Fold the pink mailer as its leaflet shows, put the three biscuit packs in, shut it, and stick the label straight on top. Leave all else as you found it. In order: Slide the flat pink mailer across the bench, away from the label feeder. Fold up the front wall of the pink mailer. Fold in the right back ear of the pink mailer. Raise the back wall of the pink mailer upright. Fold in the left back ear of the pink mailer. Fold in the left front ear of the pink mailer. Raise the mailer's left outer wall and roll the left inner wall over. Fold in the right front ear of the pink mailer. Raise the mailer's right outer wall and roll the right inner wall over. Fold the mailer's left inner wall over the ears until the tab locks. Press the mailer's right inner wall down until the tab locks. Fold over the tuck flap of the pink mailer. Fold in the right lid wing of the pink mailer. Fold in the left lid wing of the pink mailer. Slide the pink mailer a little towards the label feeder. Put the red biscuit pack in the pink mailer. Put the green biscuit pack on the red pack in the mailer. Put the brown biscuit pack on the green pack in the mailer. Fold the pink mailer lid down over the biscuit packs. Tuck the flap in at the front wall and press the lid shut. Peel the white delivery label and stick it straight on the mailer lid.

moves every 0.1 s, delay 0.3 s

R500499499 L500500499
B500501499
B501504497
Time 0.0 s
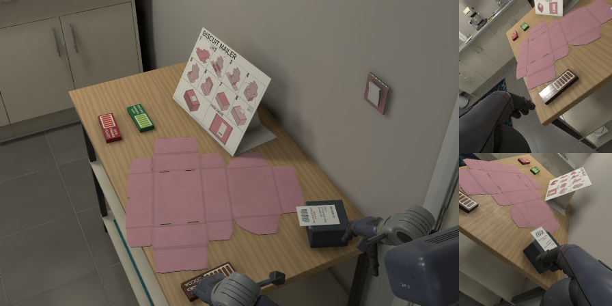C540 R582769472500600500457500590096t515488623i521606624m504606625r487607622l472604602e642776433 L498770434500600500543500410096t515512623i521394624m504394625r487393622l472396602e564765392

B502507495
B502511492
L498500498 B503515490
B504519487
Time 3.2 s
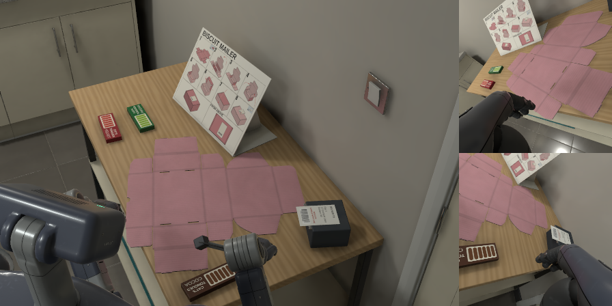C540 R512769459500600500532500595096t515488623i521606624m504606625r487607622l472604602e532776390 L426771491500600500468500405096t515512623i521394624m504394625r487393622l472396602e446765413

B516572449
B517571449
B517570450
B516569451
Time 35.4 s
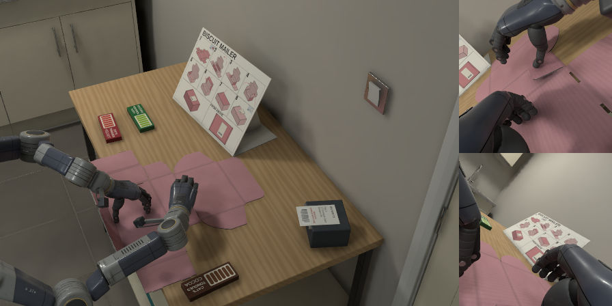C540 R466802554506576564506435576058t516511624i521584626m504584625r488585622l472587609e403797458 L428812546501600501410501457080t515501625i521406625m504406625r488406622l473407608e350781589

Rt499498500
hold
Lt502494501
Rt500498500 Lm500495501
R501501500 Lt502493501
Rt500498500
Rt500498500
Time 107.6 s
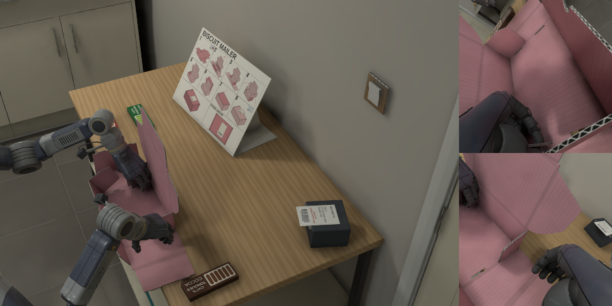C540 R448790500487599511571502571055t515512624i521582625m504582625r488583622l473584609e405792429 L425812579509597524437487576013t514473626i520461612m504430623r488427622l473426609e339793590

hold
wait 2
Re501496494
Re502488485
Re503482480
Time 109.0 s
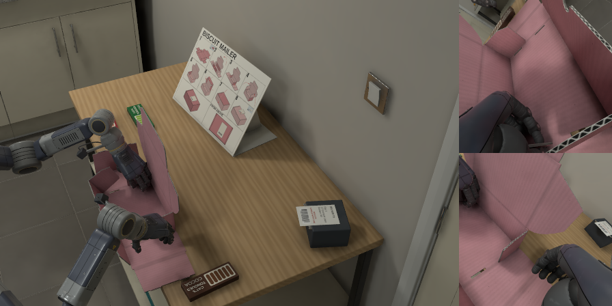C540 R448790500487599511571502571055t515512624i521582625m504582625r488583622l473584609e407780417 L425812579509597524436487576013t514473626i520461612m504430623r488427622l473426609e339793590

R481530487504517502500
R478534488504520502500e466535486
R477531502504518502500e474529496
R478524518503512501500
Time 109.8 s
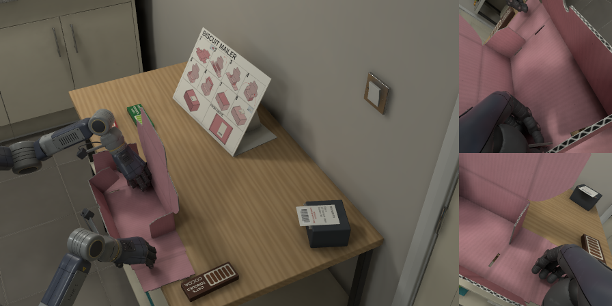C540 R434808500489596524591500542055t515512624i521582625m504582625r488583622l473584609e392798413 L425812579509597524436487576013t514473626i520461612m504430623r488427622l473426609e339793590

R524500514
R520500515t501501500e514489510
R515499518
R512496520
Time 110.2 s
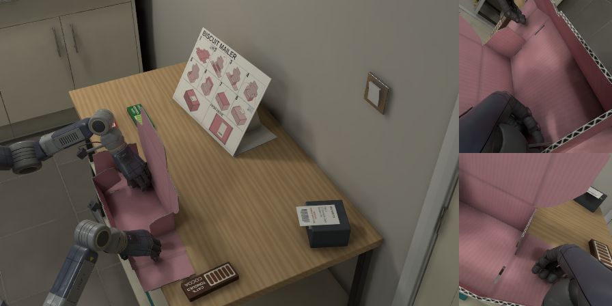C540 R439809507489596524591500541056t514511624i521582625m504582625r488583622l473584609e396798419 L425812579509597524436487576013t514473626i520461612m504430623r488427622l473426609e339793590

R508495521
R504496522t501503500
R501497522
R498498522
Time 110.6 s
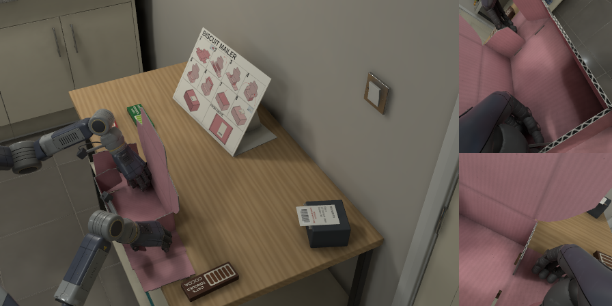C540 R445807515489596524591501541057t514510624i521582625m504582625r488583622l473584609e402793424 L425812579509597524436487576013t514473626i520461612m504430623r488427622l473426609e339793590

R493500522t502503500
R490501521
R488502518i501499500e504498510
R487503515e503498508
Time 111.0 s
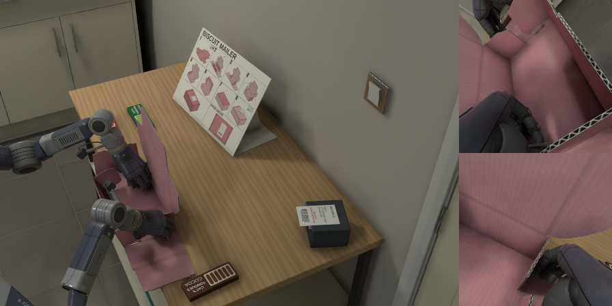C540 R444806524489597524591500541055t514512624i521582625m504582625r488583622l473584609e407791432 L425812579509597524436487576013t514473626i520461612m504430623r488427622l473426609e339793590

R487504511
R487504509t502499501i500500501
R487504507
R488504505
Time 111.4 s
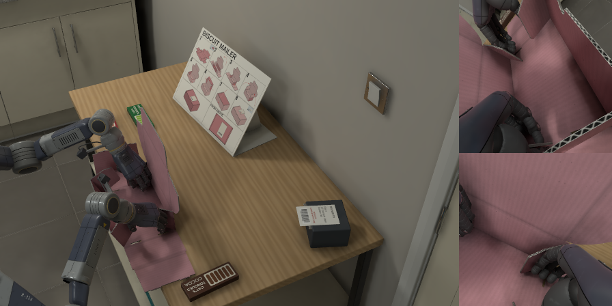C540 R439807531489597524591500541053t515514624i521581625m504582625r488583622l473584609e408790437 L425812579509597524436487576013t514473626i520461612m504430623r488427622l473426609e339793590

R493503503t501498500
R499501501
R508499498t501498499i500501499
R516497495t500498499
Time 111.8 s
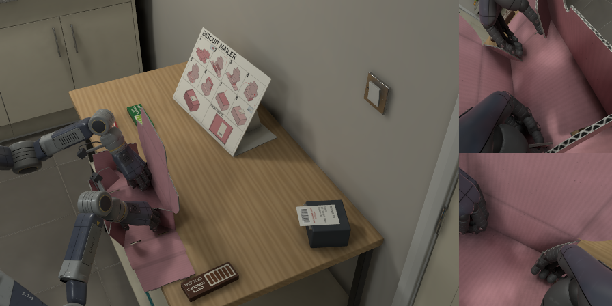C540 R434808533489596524591500541053t516514625i521581626m504582625r488583622l473584609e407791438 L425812579509597524436487576013t514473626i520461612m504430623r488427622l473426609e339793590

R522496486
R525496478t499498500e499496483
R520498473t499499500e496498479
R512501472t499500500
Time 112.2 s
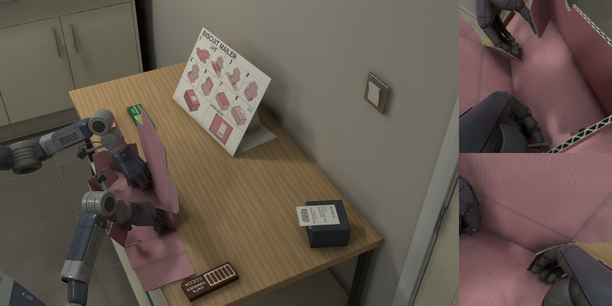C540 R438807531489597524591500541055t516512624i521582625m504582625r488583622l473584609e408791438 L425812579509597524437487576013t514473626i520461612m504430623r488427622l473426609e339793590

R505501483
hold
R500501501
hold
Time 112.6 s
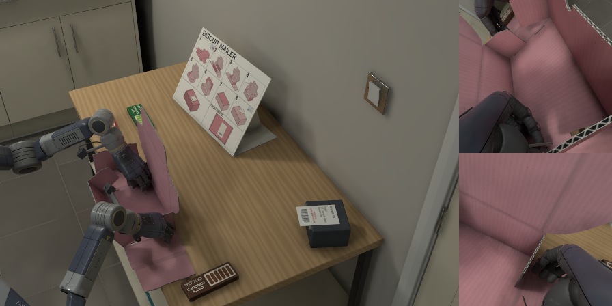C540 R446806519489596524591500541056t515511624i521582625m504582625r488583622l473584609e406791429 L425812579509597524436487576013t514473626i520461612m504430623r488427622l473426609e339793590

hold
hold
R494496489497494495500t500492500i500508500m500508500r500508500l501505500
R487491475494487489500t500484500i500517500m500517500r500516500l500511497
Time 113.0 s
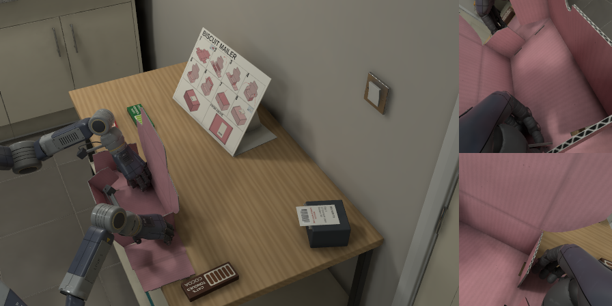C540 R446807519489596524591500541056t515511624i521582625m504582625r488583622l473584609e405791428 L425812579509597524437487576013t514473626i520461612m504430623r488427622l473426609e339793590

R482488462492481485500t500485500r500515499l500510497 L498516502
R480488455493477483500i500508500l500508497e472501454
R485496452500475485500l499507497
R492505452507475487500r500501500
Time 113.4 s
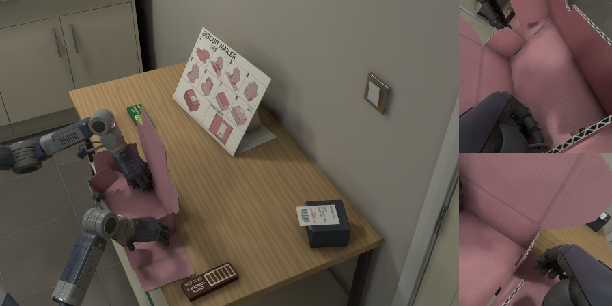C540 R442804511497598517584493553080t515500624i521595625m504595626r487595622l473592608e403792423 L425812579509597524437487576013t514473626i520461612m504430623r488427622l473426609e339793590

R498510455511476489500e434521467
R501511459513477491500e445516481
R501515461517480491500
R499521464522484490500
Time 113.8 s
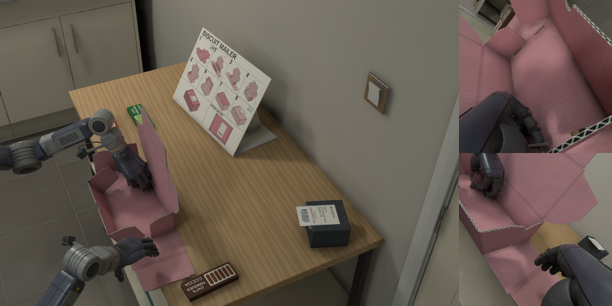C540 R437803490514596523556473579090t515494624i521599625m504599625r487600621l472599605e383798403 L425812579509597524436487576013t514473626i520461612m503430623r488427622l473426609e339793590

R495526470526489489500
R492529478529495489500e460539552
R492534487530500490500e471537568
R493541495530503490500e484527569
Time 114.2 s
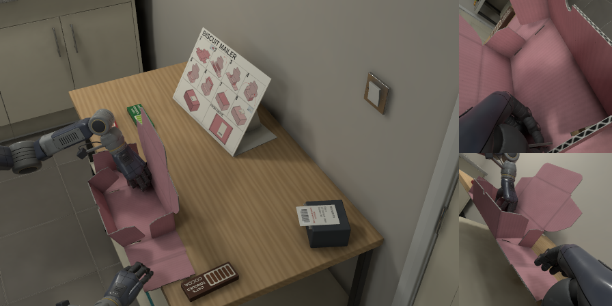C540 R437810474518583553527444578090t515494624i521599625m504599625r487600621l472600605e359809402 L425812579509597524436487576013t514473626i520461612m503430623r488427622l473426609e339793590

R499543509528505491500e494515555
R507540526523508492500e501507537
R511530534515509494500
R512515531507508497500
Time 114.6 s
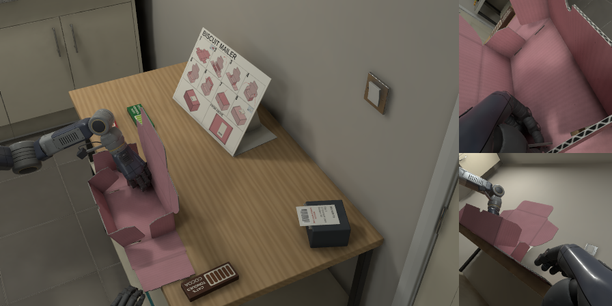C540 R434824470531546583515411543090t515494624i521599625m504599625r487600621l472600605e345824429 L425812579509597524437487576013t514473626i520461612m503430623r488427622l473426609e339793590

R510499519501504500500
R506486506498499502500
R505474497496495504500
R505465493494492505500
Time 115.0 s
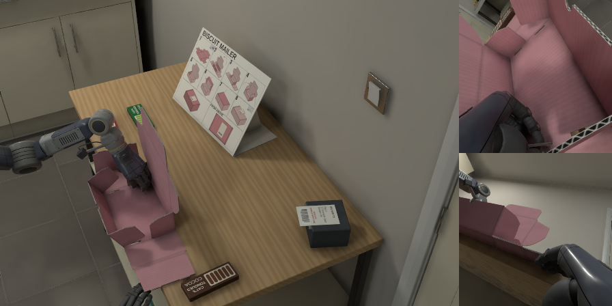C540 R439833482544526586512403523090t515494624i521599625m504599625r487600621l472600605e345826440 L425812579509597524437487576013t514473626i520461612m503430623r488427622l473426609e339793590

R505461496492489506500m500501500
R503459504490485508500
R499459511488485509500e528486461
R496461516486487509500
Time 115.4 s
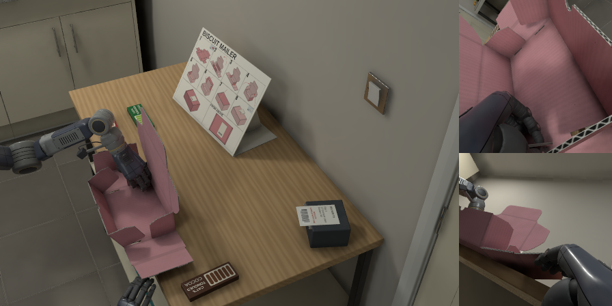C540 R441820481534535587515406531089t515494624i521599625m504599625r487600621l472600605e348825436 L425812579509597524436487576013t514473626i520461612m503430623r488427622l473426609e339793590

R493463520485491509500
R490466524483495508500
R488469527482499506500i500502499
R486473530482502505500i500503499e526476477
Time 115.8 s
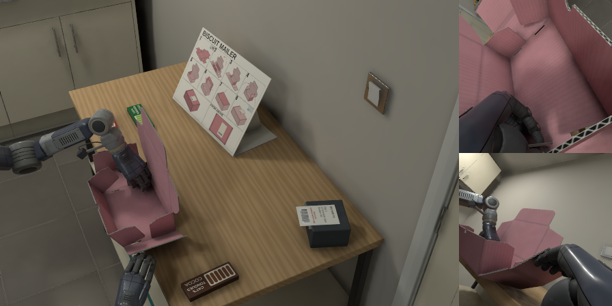C540 R440803485510555583518417553089t515494624i521598626m504600625r487600621l472600605e360819420 L425812579509597524436487576013t514473626i520461612m503430623r488427622l473426609e339793590

R483477533483505503500e526474479
R481482535485508501500e526475486
R481488533490512499500
R482496527495518496500i501502500
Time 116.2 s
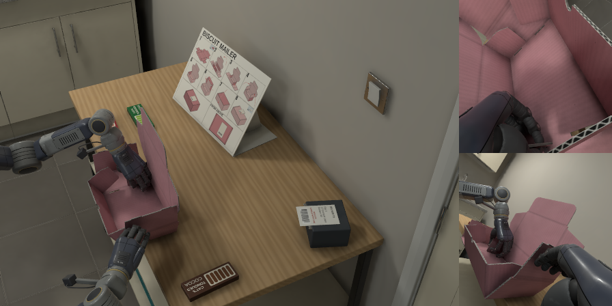C540 R434791496503576565524437573089t515494624i521598625m504600625r487600621l472600605e371810410 L425812579509597524436487576013t514473626i520461612m503430623r488427622l473426609e339793590

R484501521500521494500
R486503517503521493500
R488504515504520493500i502502500
R489506515504520493500
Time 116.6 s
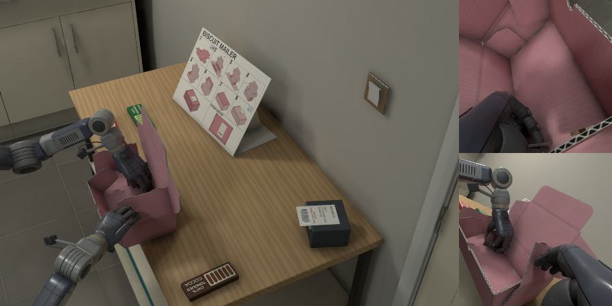C540 R426788508519584551539445574090t515494624i520599625m504600625r487600621l472600605e379803406 L425812579509597524436487576013t514473626i520461612m504430623r488427622l473426609e339793590

R490509515504520494500e452535550
R491510513503518496500e448526548
R493509512502515497500e457515536
R495507510501511497500i502499500e476506519
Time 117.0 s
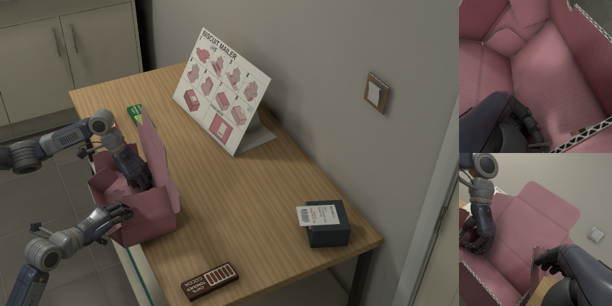C540 R422789514544577547553436556091t515494624i520601625m504600625r487600621l472600605e366818421 L425812579509597524437487576013t514473626i520461612m504430623r488427622l473426609e339793590

R498505506e491502506
Ri502498500e498500502
R501503502499500501500i502497500
Ri501496500
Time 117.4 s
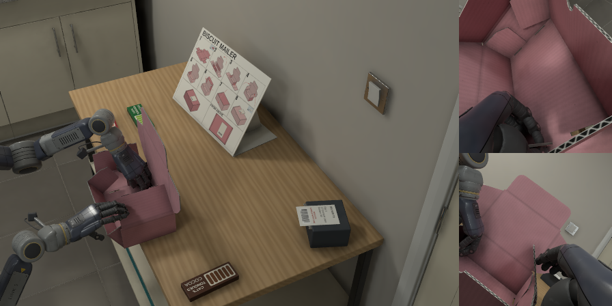C540 R419790518557572540559430541091t515494624i521602625m504600625r487600621l472600605e349825435 L425812579509597524437487576013t514473626i520461612m504430623r488427622l473426609e339793590

Ri501496501
R502502502i501495501
R505502504499500501500i501495502
R509504506499501502500e468502544
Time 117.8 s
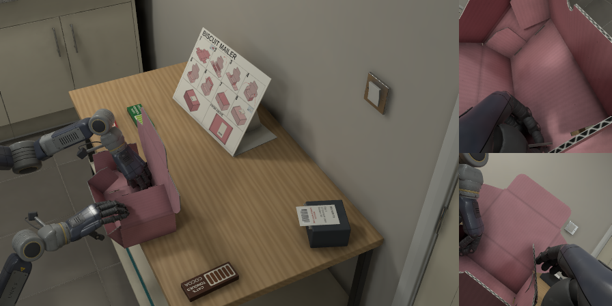C540 R419790518557572540559431541091t515494624i522602624m504600625r487600621l472600605e347825437 L425812579509597524437487576013t514473626i520461612m504430623r488427622l473426609e339793590

R512504508498501502500i500496501e462497560
R515502509498501502500e471492562
R516502510498500502500e485489553
R515503510497500504500i500499501e493486550
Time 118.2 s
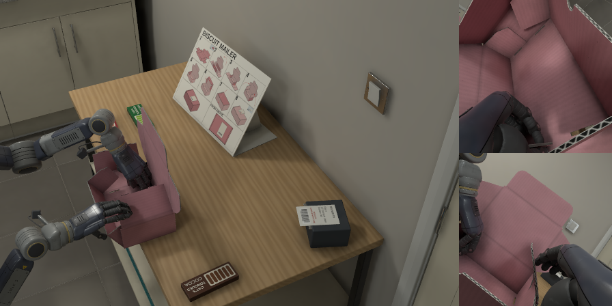C540 R422791519556573539561432541090t515494624i522599625m504600625r487600621l472600605e340826447 L425812579509597524437487576013t514473626i520461612m504430623r488427622l473426609e339793590

R513504512495501507500i500500501e495480555
R510504513494501508500i501500500e497476554
R506504512495501508500t500502501e498478542
R503504508496501506500i501500500e498483527
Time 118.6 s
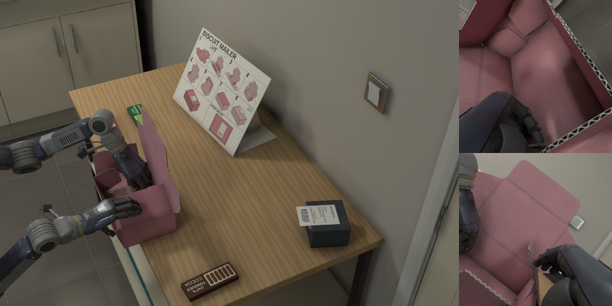C540 R428792523552577536564437543090t515493624i521598626m504600625r487600621l472600605e331821471 L425812579509597524437487576013t514473626i520461612m504430623r488427622l472426609e339793590

R501503505t501504501
Ri501500500
Rt502505502i501500500
Rt502506502
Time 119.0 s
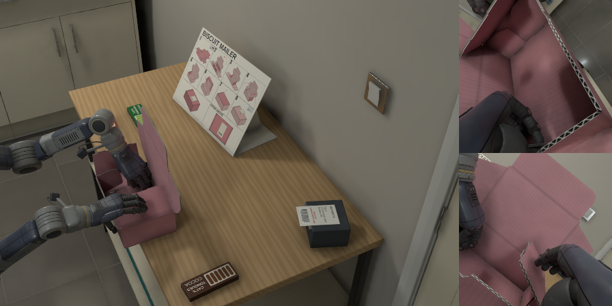C540 R429792526545584530571446546093t514491624i521598626m504600625r487600621l472600605e330812490 L425812579509597524437487576013t514473626i520461612m504430623r488427622l472426609e339793590

R500502500500499499500
R500501496503499496500t501504501i501500500r500499500e494504491
R498499492505499493500t500505501i500497500m500499500r500494500l500496502e488508483
R493499489505499492500t499507501i500495501m500498500e488514470
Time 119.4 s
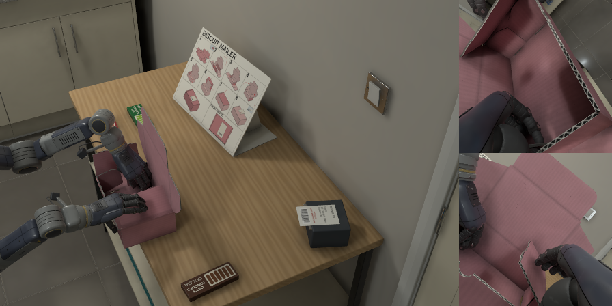C540 R429793526545584530571446546092t514492624i521599626m504600625r487600621l472600605e330812490 L425812579509597524437487576013t514473626i520461612m504430623r488427622l472426609e339793590

R489499489504499493500
R487499491503499495500t500504501i500496501m500498500r500498500l500498501
R485500492502500497500t500494499i500502500m500501500r500506500l500504498
R485500493501499498500r500506500
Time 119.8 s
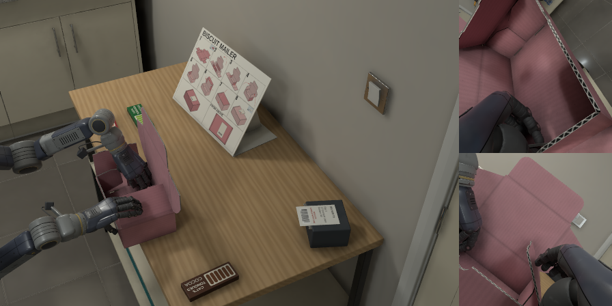C540 R427792523553577536564436543084t516499626i521598626m504598625r488595621l472596607e326816482 L425812579509597524437487576013t514473626i520461612m504430623r488427622l472426609e339793590

R486500493i501503499
R490500495500499500500m500501500
R494500497i501500500
R498501499500500500500i501499500
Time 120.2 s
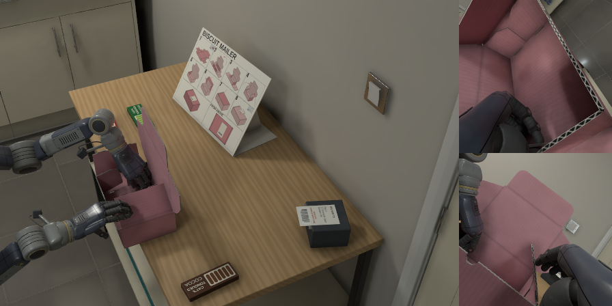C540 R421791519556573539560431541089t515495625i520600625m504599625r487599621l472598606e321819469 L425812579509597524437487576013t514473626i520461612m504430623r488427622l472426609e339793590

hold
Ri501498501
Ri500498501
Ri500497501e504503494
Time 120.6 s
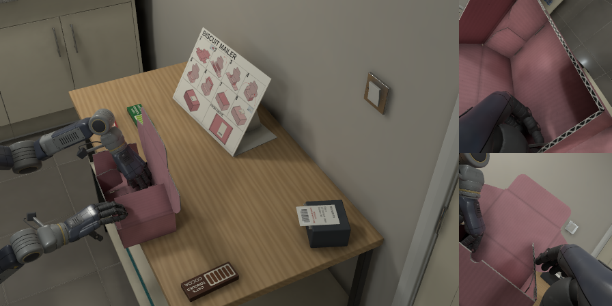C540 R418791517556572540559431541091t515494625i521601625m504599625r487600621l472598606e318819466 L425812579509597524437487576013t514473626i520461612m504430623r488427622l472426609e339793590

Re512508483
Re519512475
Re522511473
R500501501i500497501e522509474
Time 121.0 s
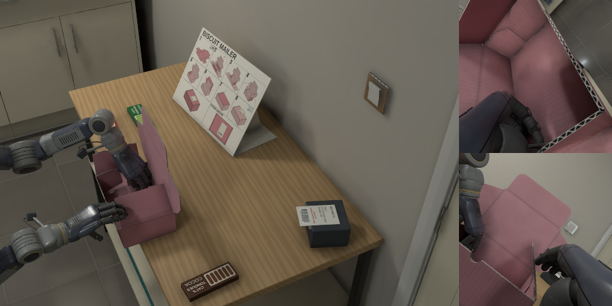C540 R418791517556572540559431541090t515494625i521600625m504599625r487600621l472598606e318820465 L425812579509597524437487576013t514473626i520461612m504430623r488427622l472426609e339793590

Re520507478
Ri500497500e517505482
Re514503486
Re511502489
